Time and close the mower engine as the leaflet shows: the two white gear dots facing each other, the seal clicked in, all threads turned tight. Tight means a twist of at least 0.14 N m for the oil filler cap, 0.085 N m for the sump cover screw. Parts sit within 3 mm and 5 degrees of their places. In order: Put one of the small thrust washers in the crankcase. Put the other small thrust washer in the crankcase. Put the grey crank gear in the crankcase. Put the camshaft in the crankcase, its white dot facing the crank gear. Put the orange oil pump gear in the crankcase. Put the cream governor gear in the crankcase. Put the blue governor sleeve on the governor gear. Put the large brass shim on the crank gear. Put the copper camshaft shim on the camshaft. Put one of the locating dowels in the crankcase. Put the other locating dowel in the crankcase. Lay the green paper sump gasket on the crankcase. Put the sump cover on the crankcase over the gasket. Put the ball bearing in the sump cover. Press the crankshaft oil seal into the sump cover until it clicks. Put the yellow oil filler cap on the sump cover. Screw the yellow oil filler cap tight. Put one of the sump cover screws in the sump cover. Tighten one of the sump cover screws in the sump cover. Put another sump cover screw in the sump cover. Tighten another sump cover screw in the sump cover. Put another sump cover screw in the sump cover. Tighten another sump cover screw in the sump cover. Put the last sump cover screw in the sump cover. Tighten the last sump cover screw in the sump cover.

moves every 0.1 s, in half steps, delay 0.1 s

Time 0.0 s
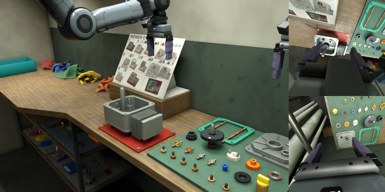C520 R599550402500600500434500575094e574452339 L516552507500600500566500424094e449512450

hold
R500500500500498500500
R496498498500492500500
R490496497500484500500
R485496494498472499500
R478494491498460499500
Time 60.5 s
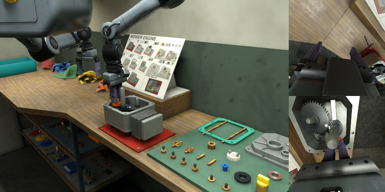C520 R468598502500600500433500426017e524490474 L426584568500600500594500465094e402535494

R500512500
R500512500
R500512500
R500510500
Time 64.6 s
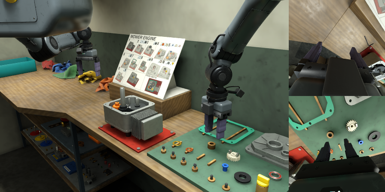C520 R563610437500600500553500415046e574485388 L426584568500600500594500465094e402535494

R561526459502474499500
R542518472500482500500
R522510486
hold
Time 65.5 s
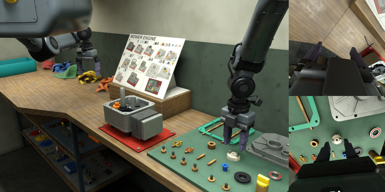C520 R573616430500600500564500423046e574485386 L426584568500600500594500465094e402535494

R498528501
R500522500
R500516500
R499510498
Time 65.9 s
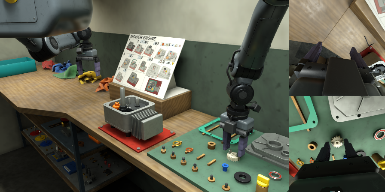C520 R573621430500600500564500423046e574488389 L426584568500600500594500465094e402535494

R500506500
hold
hold
R500498500499500498482
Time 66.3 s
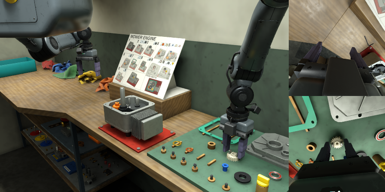C520 R573622430500600500564500423046e574488390 L426584568500600500594500465094e402535494

hold
hold
hold
hold
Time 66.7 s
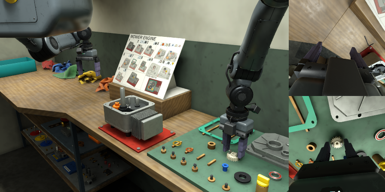C520 R573621430501600500564499423036e574488390 L426584568500600500594500465094e402535494

hold
hold
hold
R500474500499500503492
R498446501
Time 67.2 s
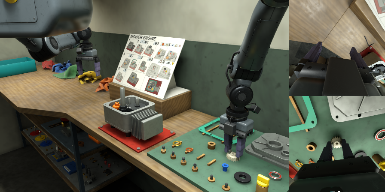C520 R573619430500600500564500423033e574487388 L426584568500600500594500465094e402535494

R488426511
R471422524
R444438550
R421458570
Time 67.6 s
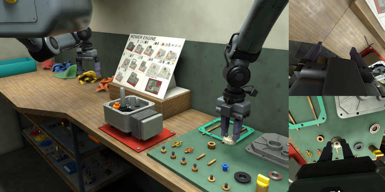C520 R567604436500600500564500423033e573483383 L426584568500600500594500465094e402535494

R410470577
R409474580
R408476578
R408476578500502500500
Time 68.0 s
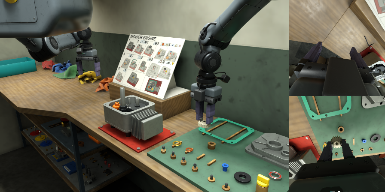C520 R547598453500600500564500423033e574486399 L426584568500600500594500465094e402535494

R408476578e489512602
R408476578e481506609
R409474580e473506610
R409474580e464506608
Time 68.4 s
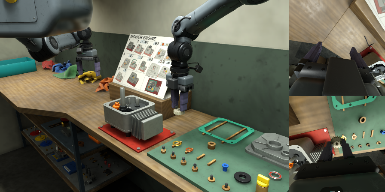C520 R526592471500600500563500423033e570488423 L426584568500600500594500465094e402535494

R408474578e456508604
R409474580501502502500e447506601
R408476578e439502599
R408476578e432486599
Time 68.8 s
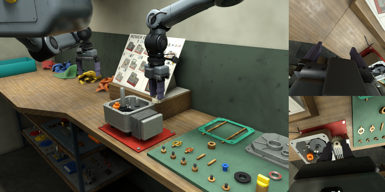C520 R506586488499600500562500422033e559489446 L426584568500600500594500465094e402534494

R410476577e423472597
R413478578500502500500
R420494568
R432514557
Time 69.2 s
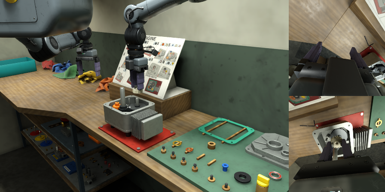C520 R487583505499600500562500421033e541486464 L426584568500600500594500465094e402534494

R459538535
R481548515
R495534503
hold
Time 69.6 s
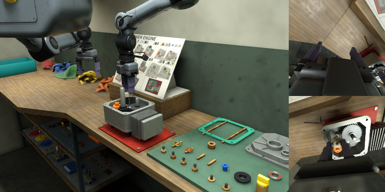C520 R481591510499600500562500421033e534491469 L426584568500600500594500465094e402534494

hold
hold
hold
R502508499
R502514499499500498500
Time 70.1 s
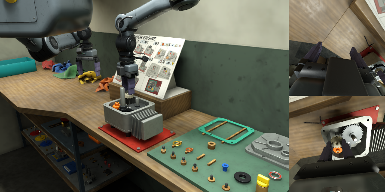C520 R481591510499600500562500421033e534492468 L426584568500600500594500465094e402534494

R500516500
R498516501
R500520500
R502522499
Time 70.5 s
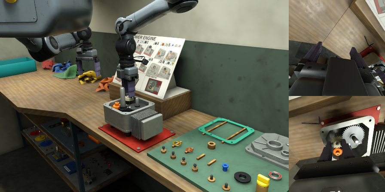C520 R481595510500600499562499421033e532494469 L426584568500600500594500465094e402534494

R500514500
hold
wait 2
R502502499
R502506499
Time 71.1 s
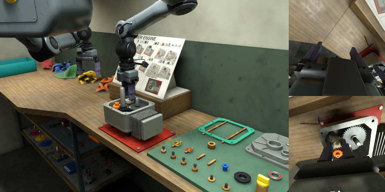C520 R481597510500600500562500421033e532495469 L426584568500600500594500465094e402534494

R500510500
R500512500
R500512500
R500512500
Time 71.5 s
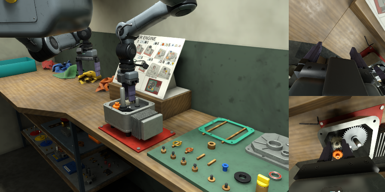C520 R481599510500600499562500421033e531496469 L426584568500600500594500465094e402534494

R501510502
hold
R500502500502502499500
hold
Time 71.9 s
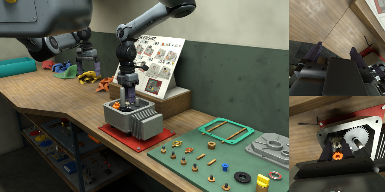C520 R481601510500600499562500421033e531497469 L426584568500600500594500465094e402534494

hold
R502502499500500500510
R502502499500500500506
hold
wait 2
